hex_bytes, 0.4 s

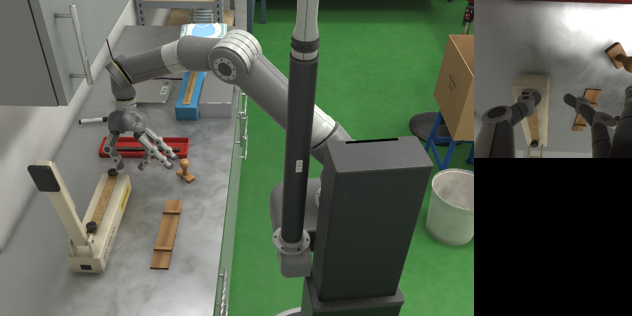R -339 973 1174, -2 96 -26, 100 1 -6, 41, tips 0 -34 177, 30 125 157, 0 30 178, -30 123 159. Base. Camera 1980, -1 63 77, 100 2 0

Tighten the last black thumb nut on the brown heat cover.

62D73287F800800800BD6800800800800800800800800800800800800800800800
